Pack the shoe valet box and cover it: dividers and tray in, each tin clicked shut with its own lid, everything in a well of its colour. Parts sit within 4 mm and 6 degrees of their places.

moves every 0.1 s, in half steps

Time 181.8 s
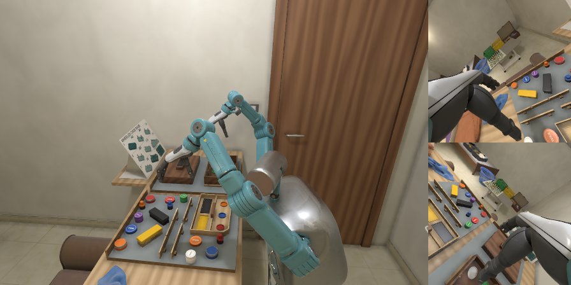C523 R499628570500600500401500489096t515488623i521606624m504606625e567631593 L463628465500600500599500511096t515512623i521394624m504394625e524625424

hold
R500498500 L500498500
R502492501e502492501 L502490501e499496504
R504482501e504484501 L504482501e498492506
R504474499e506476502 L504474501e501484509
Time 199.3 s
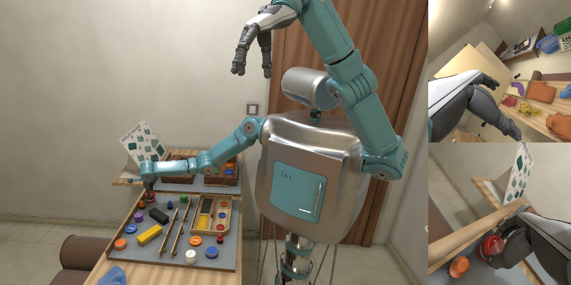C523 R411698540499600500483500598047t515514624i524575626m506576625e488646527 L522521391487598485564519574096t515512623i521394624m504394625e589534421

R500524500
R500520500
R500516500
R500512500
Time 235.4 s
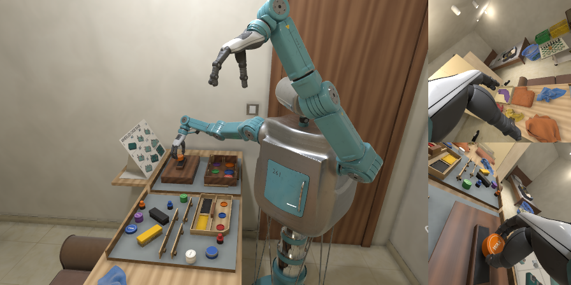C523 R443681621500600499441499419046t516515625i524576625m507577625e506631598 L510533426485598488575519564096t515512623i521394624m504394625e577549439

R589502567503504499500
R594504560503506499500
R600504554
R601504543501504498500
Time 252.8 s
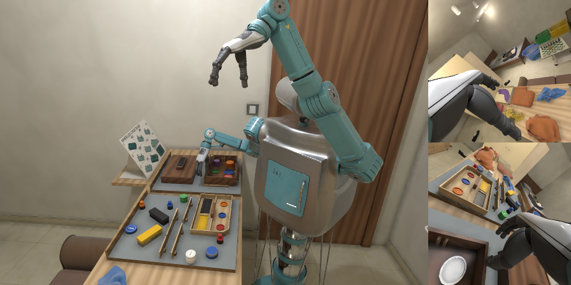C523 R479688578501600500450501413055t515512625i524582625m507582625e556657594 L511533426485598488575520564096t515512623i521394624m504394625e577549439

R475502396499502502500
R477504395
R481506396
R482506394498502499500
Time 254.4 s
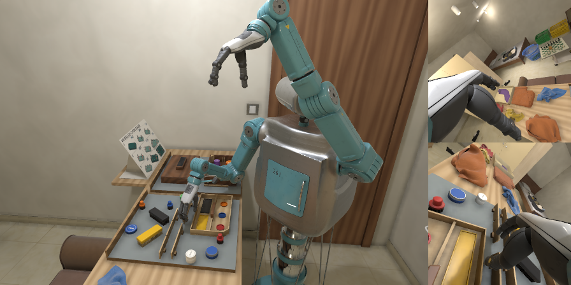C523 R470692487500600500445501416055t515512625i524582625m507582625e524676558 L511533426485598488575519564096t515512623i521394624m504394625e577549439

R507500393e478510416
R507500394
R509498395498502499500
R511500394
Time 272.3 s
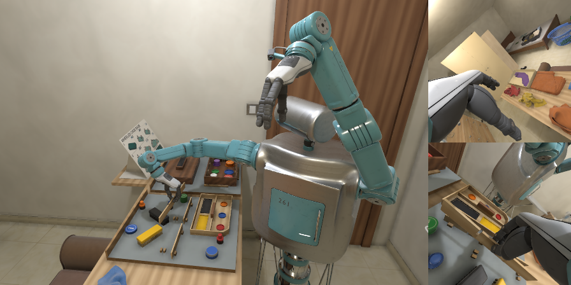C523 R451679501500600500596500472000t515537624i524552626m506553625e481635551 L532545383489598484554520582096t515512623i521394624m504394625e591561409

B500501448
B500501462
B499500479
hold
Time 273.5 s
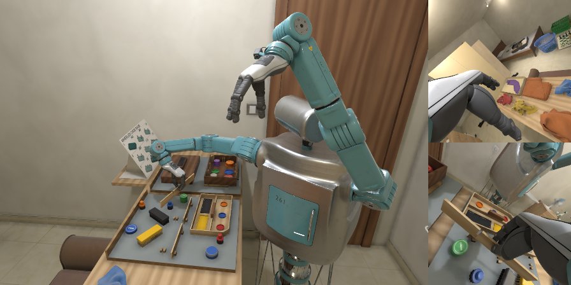C523 R452679527500600500587500450000t515537624i524552626m506553625e492636564 L520545392487598486565519574096t515512623i521394624m504394625e583561410

R459504577502534501500
R460504579501538503500
R465504577501538503500
R468502576502538501500e501492503
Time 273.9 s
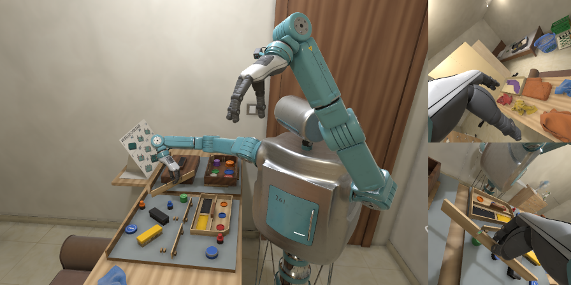C523 R444680544500600500570500428000t515537624i524552626m506553625e493637565 L520545392487598486565519574096t515512623i521394624m504394625e583561410

R470502574504536501500e497486501
R473502571504536501500
R476502568502538501500
R480502565501538503500
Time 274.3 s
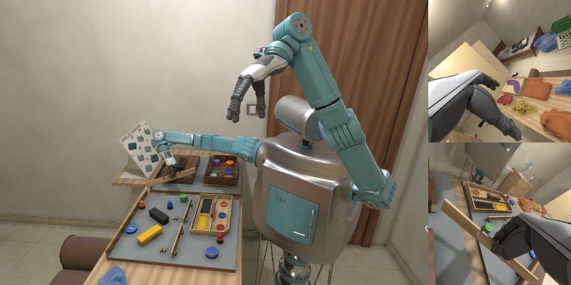C523 R439680559500600501548501412000t515537624i524552626m506553625e492635565 L520545392487598486565520574096t515512623i521394624m504394625e583561410

R484502564504536501500
R489500564504536501500
R492498561504538501500
R495498558502538501500
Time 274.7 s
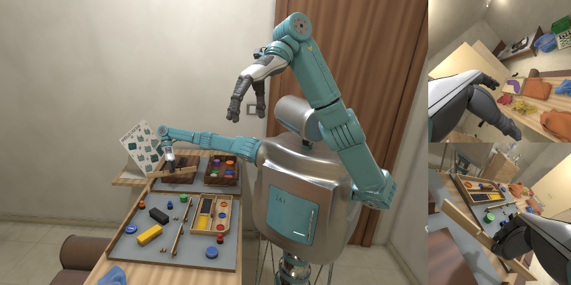C523 R437680572499600502522503402000t515537624i524552626m506553625e490632564 L520545392487598486565519574096t515512623i521394624m504394625e583561410

R500500555502538501500
R504500554502536501500
R508498551503536499500
R510496550504536499500
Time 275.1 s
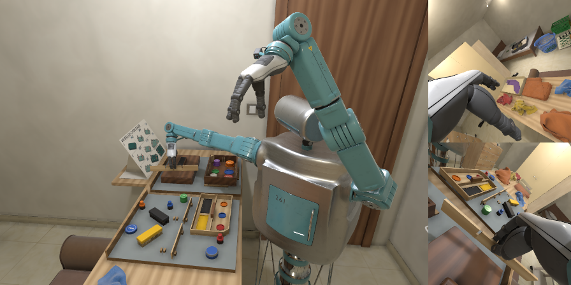C523 R438680583500600503494503400000t515537624i524552626m506553625e490630564 L520545392487598486565519574096t515512623i521394624m504394625e583561410

R513498547504538501500
R518498546502538501500
R523496544501536498500
R526496541503536499500
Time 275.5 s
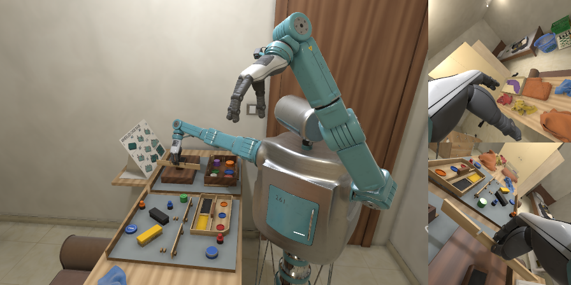C523 R442679593502600504467505406000t515537624i524552626m506553625e497631569 L520545392487598486565519574096t515512623i521394624m504394625e583561410

R531496540502538501500
R536496538502538501500
R539496535500536500500
R542496531500536500500
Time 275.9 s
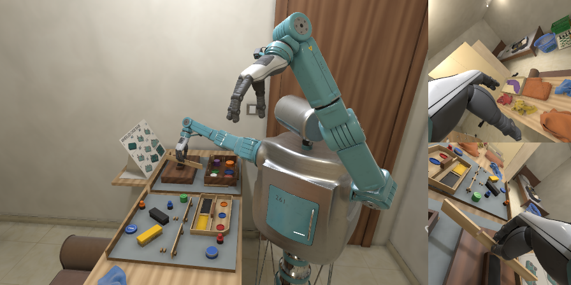C523 R449678600503600505446506416000t515537624i524552626m506553625e510636575 L520545392487598486565519574096t515512623i521394624m504394625e583561410

R545496530500538500500
R549496530503538499500
R554496527501536498500
R557498524500536500500
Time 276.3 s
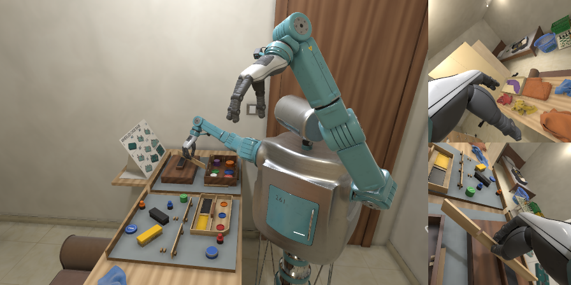C523 R461677607505600504422507437000t515537624i524552626m506553625e525641578 L520545392487598486565519574096t515512623i521394624m504394625e583561410

R560500523500536500500
R565502520501538498500
R567504519501538498500
R571506516500536500500
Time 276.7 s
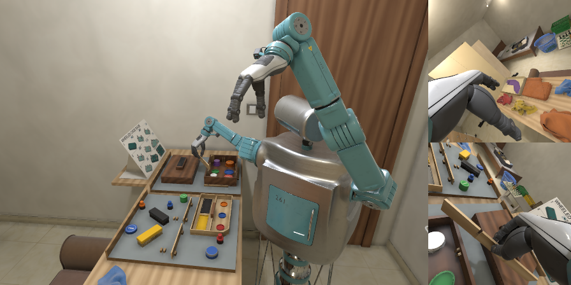C523 R475678611507600503408507461000t515537624i524552626m506553625e541647577 L520545392487598486565519574096t515512623i521394624m504394625e583561410

R576508513500536500500
R581508511499536497500
R583508510499536497500
R586508509501536498500
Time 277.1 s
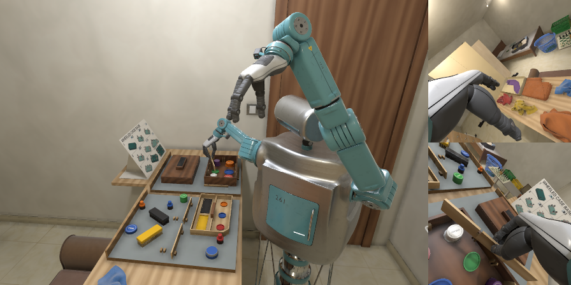C523 R492680613508600501401508487000t515537624i524552626m506553625e557652572 L520545392487598486565519574096t515512623i521394624m504394625e583561410

R587508507501536498500e556538460
R579508504498532499500e540538463
R563508503498524499500e534524469
R535504502501514498500
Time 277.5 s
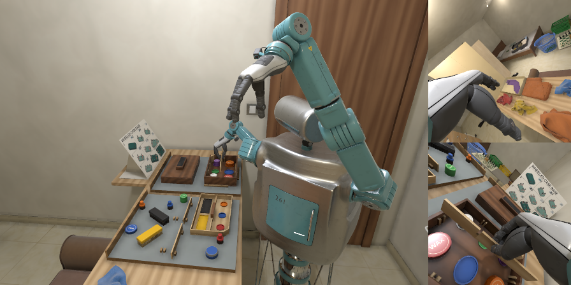C523 R508681614509600499401509508000t515537624i524552626m506553625e567658565 L520545392487598486565520573096t515512623i521394624m504394625e583561410

hold
R500500500
hold
hold
hold
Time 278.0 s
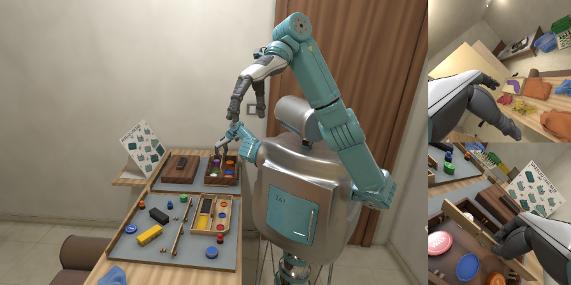C523 R508681614509600499401509509000t515537624i524552626m506553625e568658564 L520545392487598486565519574096t515512623i521394624m504394625e583561410

R499512497497500503500
R498524495495500507500
R495528496497500497500
R492524497498500487500
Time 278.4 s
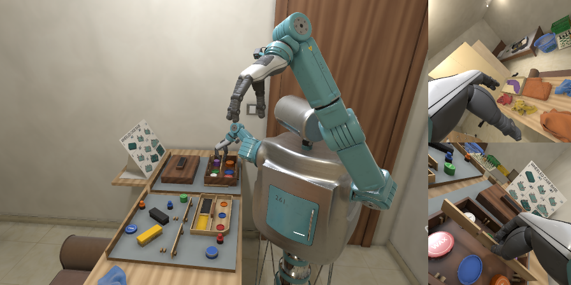C523 R508685613508600497401509509000t515537624i524552626m506553625e568660563 L520545392487598486565519574096t515512623i521394624m504394625e583561410

R495514502498500487500
R498506506
R499508504503500499500
R500514500506500500500
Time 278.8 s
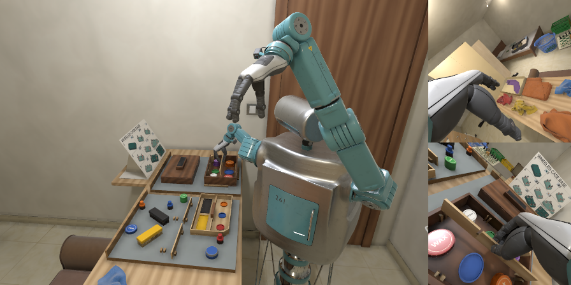C523 R507688614514599497401515509000t515538624i524552626m506553625e566659565 L520545392487598486565520574096t515512623i521394624m504394625e583561410

R501518498506500500500
R499516497504500499500
R496512501
R494506500501500503500
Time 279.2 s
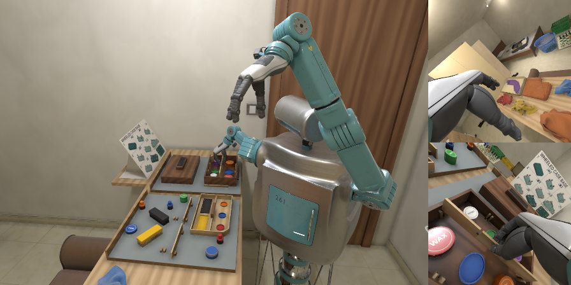C523 R507691614514599501402514510000t516538624i524552626m506553625e567661563 L520545392487598486565519574096t515512623i521394624m504394625e583561410

R500504500501500511500
R509504499500500517500
R513506498501500522500
R513508498503500522500
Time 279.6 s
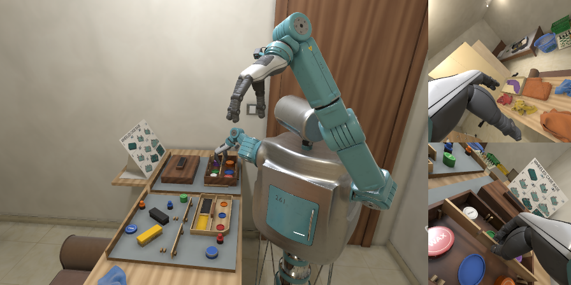C523 R507692614504600501401504510000t516538624i524552626m506553625e569665559 L520545392487598486565519574096t515512623i521394624m504394625e583561410

R508506501501500515500
hold
hold
R497502501497500497500
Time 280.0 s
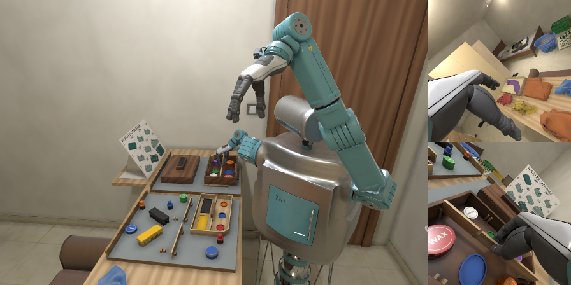C523 R508693614497600502401497509000t516538624i524552626m506553625e570667557 L520545392487598486565519574096t515512623i521394624m504394625e583561410

R496504501493500495500
R499504502
R504504501
R500510500
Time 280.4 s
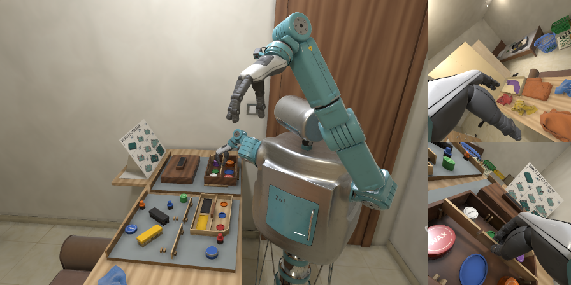C523 R508693614499600499400499509000t516538624i524552626m506553625e569666558 L520545392487598486565519573096t515512623i521394624m504394625e583561410

R496520501
R495524502
R497522503
R499518502500500500500
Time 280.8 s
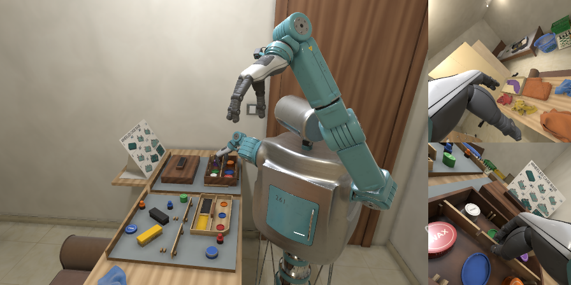C523 R507697614499600499400499509000t516537624i523552626m506552625e568667557 L520545392487598486565519574096t515512623i521394624m504394625e583561410

R499516502
hold
hold
hold
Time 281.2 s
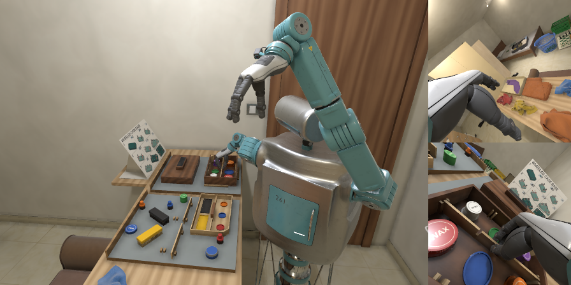C523 R507699614499600499400499509000t516537624i524552625m506552625e568668557 L520545392487598486565519574096t515512623i521394624m504394625e583561410

hold
Rt501509497i499496498m500497498
R499500502t500501500i500501500m500499500
R499498502t500499500m500501500
R497496501t500498500i500501500m500502500
R498494499t500498500i500502500m500502500
R498486499t500498500i500503500m500503500
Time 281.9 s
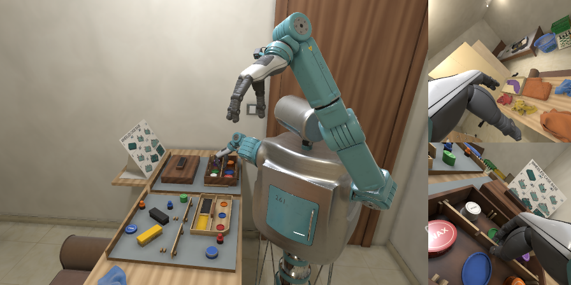C523 R507698614499600499400499510005t516534624i524554626m506555625e568667557 L520545392487598486565520574096t515512623i521394624m504394625e583561410

R497466497500498500500t500492500i500511500m500510500
R486448491500496500500t499487500i500516500m500515500
R459452473500488500500t499483500i500520500m500518500e481492517
R429468454500478500500t499481500i500516500m500519500
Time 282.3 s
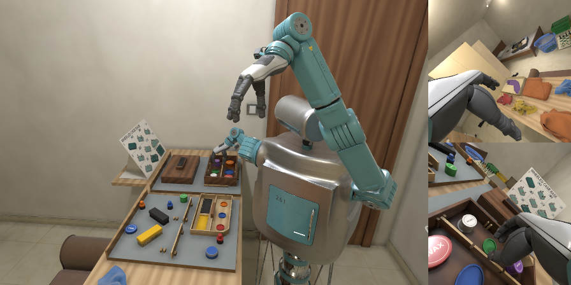C523 R503690611499600499400499505031t515523624i524569626m506568625e567665560 L520545392487598486565520573096t515512623i521394624m504394625e583561410

R412484442500472500500t500481500i500519500m500519500
R410494437500472500500t500486500i500515500m500515500
R413500434500472500500t500493500i500510500
R415500433500472500500
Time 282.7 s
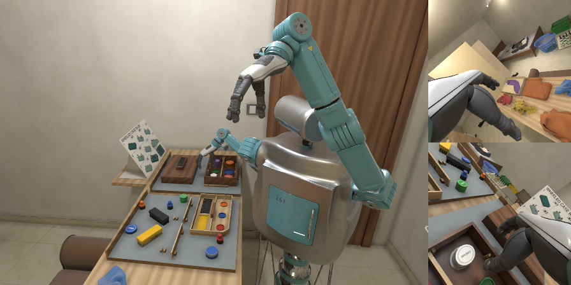C523 R482688596500600499402500482069t515504625i524588626m507588625e558666563 L520545392487598486565520574096t515512623i521394624m504394625e583561410

R416500431500470500500
R417500429500470500500e440510507
R417504427499472502500
R420506426499472502500
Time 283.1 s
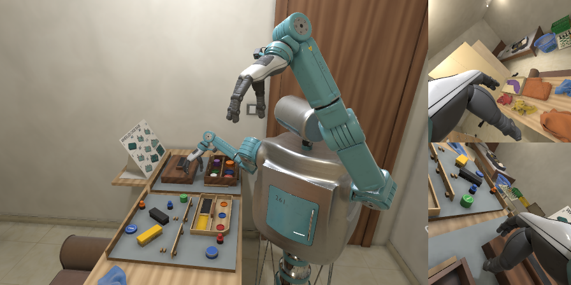C523 R465688581500600499408500462069t515504625i524588626m507588625e546668565 L520545392487598486565519574096t515512623i521394624m504394625e583561410

R423508423500470500500
R426510421500470500500
R428510420500472500500
R429510418499472502500
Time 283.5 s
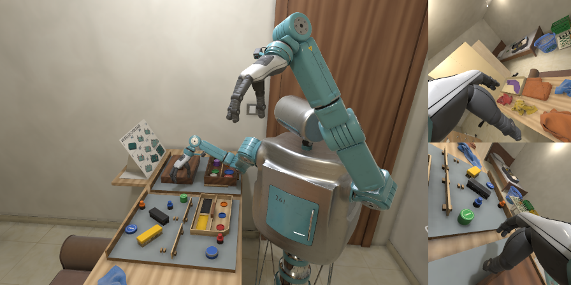C523 R449690564501600500418500442069t515504625i524588626m507588625e532667565 L520545392487598486565520573096t515512623i521394624m504394625e583561410

R429508416499470502500
R432508415500470500500
R435508414500472500500
R438506411499472502500
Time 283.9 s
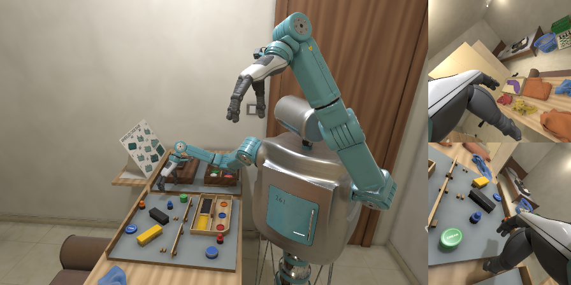C523 R434692546501600500433500426069t515504625i524588626m507588625e517665563 L520545392487598486565520573096t515512623i521394624m504394625e583561410

R440504410499470502500
R443504408500470500500
R443504406498472499500
R446504405497472501500
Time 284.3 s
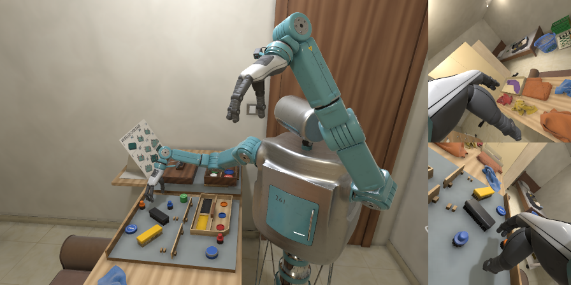C523 R422693526501600500450500413069t515504625i524588626m507589625e501661558 L520545392487598485565520574096t515512623i521394624m504394625e583561410

R449502404499472502500
R451502403499472502500
R452502401499472502500
R454502400499472502500
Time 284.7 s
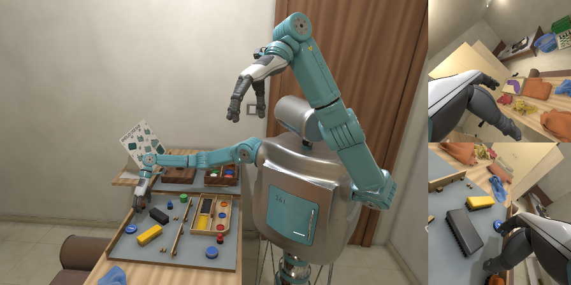C523 R412694505501600501470501405069t515504625i524588626m507589625e485654548 L520545392487598485565520574096t515512623i521394624m504394625e583561410

R459500403497472501500
R462500407497474501500
R468500415499476502500
R475500426500480500500
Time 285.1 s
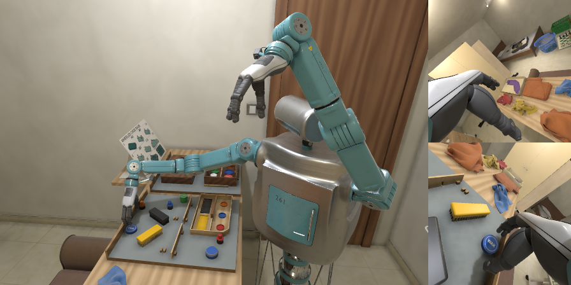C523 R404694487500600500488500401069t515504625i524588626m507589625e473650530 L520545392487598485565520574096t515512623i521394624m504394625e583561410

R485498452500488500500
hold
hold
hold
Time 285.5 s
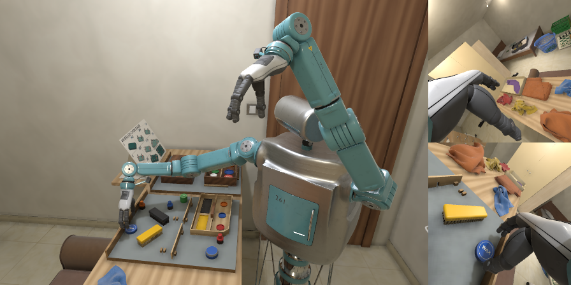C523 R403694483500600500491500400069t515504625i524588626m507589625e470648522 L520545393487598486565520573096t515512623i521394624m504394625e583561410

R500528500t500501500m500498500
R499556502499500502500t500504500i500496500m500495500
R499558502
R500542500t500504500m500495500
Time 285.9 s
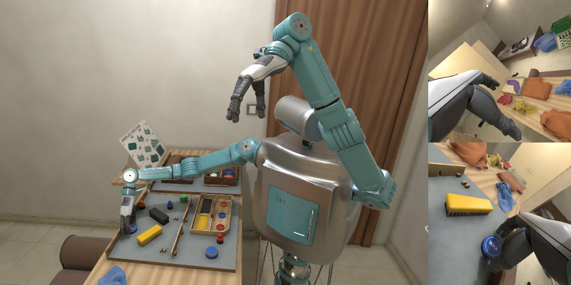C523 R403704483500600500491500400062t515507625i524585626m506584625e470651521 L520545392487598486565519574096t515512623i521394624m504394625e583561410

R501522498t500504500i500496500m500495500
R500508500t500504500i500496500m500495500
Rt500504500i500496500m500495500
Rt500504500i500496500m500495500
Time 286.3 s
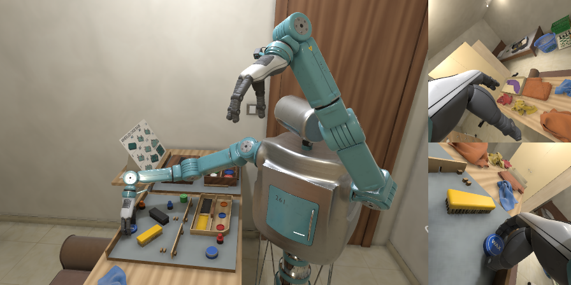C523 R403705483500600500491500400053t515512625i524581626m506579625e470651520 L520545392487598486565520574096t515512623i521394624m504394625e583561410

Rt500504500i500495500m500495500
Rt500504500i500495500m500498500
Rt500499500i500495500m500501500
Rt500503500i500498500m500498500
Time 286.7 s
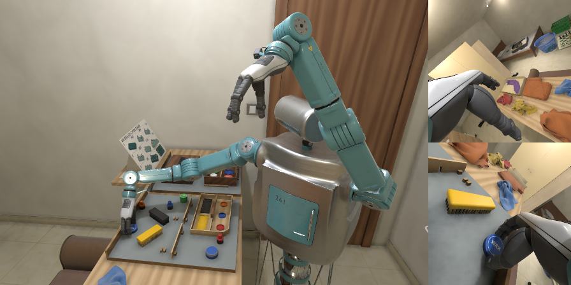C523 R403705483500600500491500400050t515512625i524577626m506577626e470651520 L520545392487598486565519574096t515512623i521394624m504394625e583561410

Rt501510499i500496499m500494499
Rt501519498i499493499m500491498
Rt502520497i499491498m500491497
Rt501521496i499490498m500490497
Ri499489498
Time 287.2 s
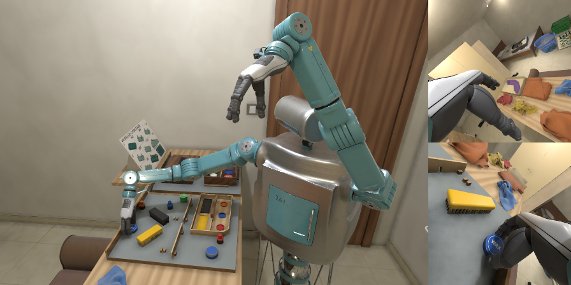C523 R403705483500600500491500400047t515514625i524576625m507575625e470651520 L520545392487598486565519574096t515512623i521394624m504394625e583561410

R500494500t501520497
R500488500
R500480500
R500472500
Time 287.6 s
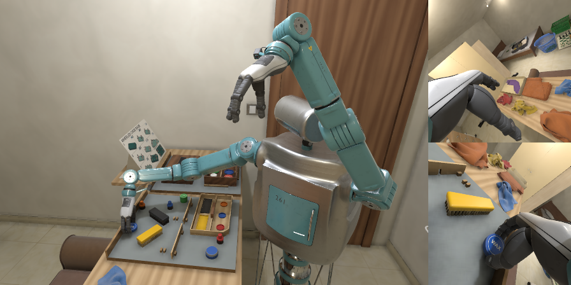C523 R403703483500600500491500400047t515514624i524576625m507575625e470651521 L520545392487598486565519574096t515512623i521394624m504394625e583561410

R504456499500498500500
R515446494500496500500
R546460482500486500500
R580480471500474500500
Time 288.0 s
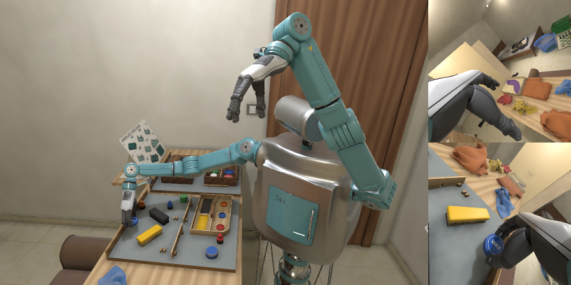C523 R405694482499600500493500400047t515514624i524576625m507575625e472651526 L520545392487598486565519574096t515512623i521394624m504394625e583561410

R599494464499468497500
R602496463499468497500e526520541
R600498461499468497500e522514533
R600500461499466497500e521516524
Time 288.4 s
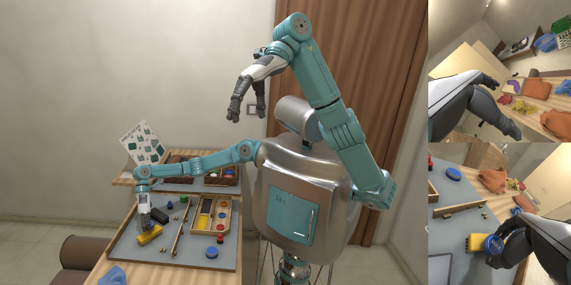C523 R428693473499600500519500402047t515514624i524576625m507575625e478656535 L520545392487598486565519574096t515512623i521394624m504394625e583561410

R602500461498466499500e520518515
R602500461498466499500
R600500462501468498500
R600502462501468498500
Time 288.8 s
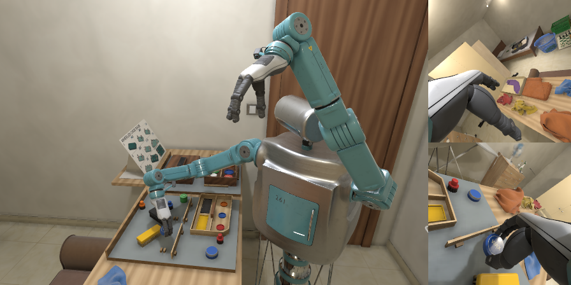C523 R450693465499600500542500409047t515514624i524576625m507575625e482659538 L520545392487598486565520573096t515512623i521394624m504394625e583561410

R600500462499468497500
R600500462499468497500
R600500462500466500500
R600500461500466500500
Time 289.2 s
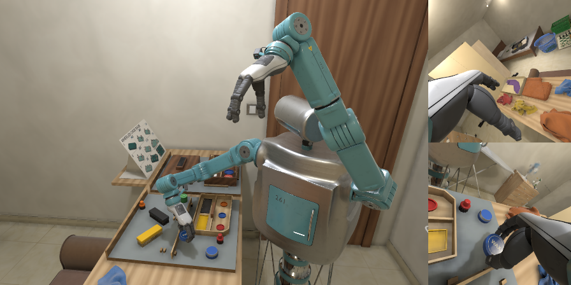C523 R471693457499600500563501422047t515514624i524576625m507575625e483663535 L520545392487598486565519574096t515512623i521394624m504394625e583561410

R600500461499468497500
R597498464499470497500
R583498469498474499500
R565500476500478500500
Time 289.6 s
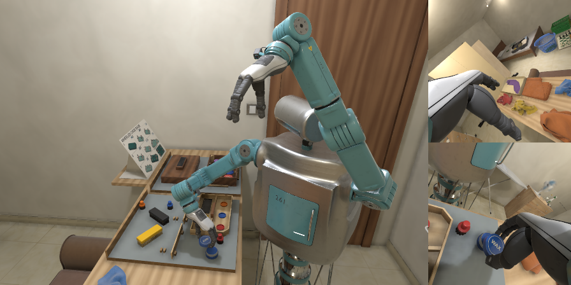C523 R490692450500600500577500436047t515514624i524576625m507575625e483668527 L520545392487598486565519574096t515512623i521394624m504394625e583561410

R537500485
hold
R500500500
hold
R500502500
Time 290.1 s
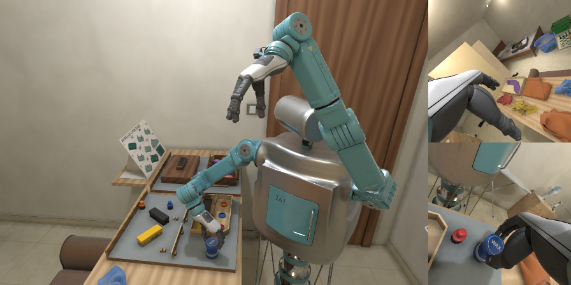C523 R496692448500600500582500442047t515514624i524576625m507575625e483669524 L520545392487598486565520573096t515512623i521394624m504394625e583561410

R497516501501498498500
R497530501
R497532501
R500528500e513512505
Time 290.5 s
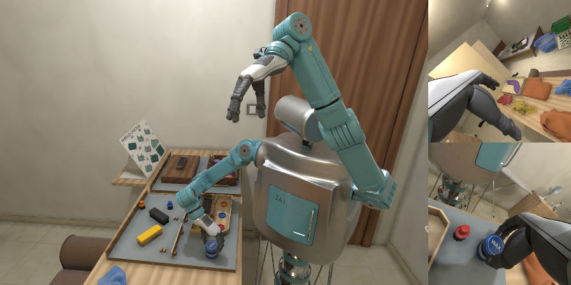C523 R496697448501600500582500443047t515514624i524576625m507575625e485670525 L520545392487598486565519574096t515512623i521394624m504394625e583561410

R500524500e511512504
R500520500
R500516500
R500514500
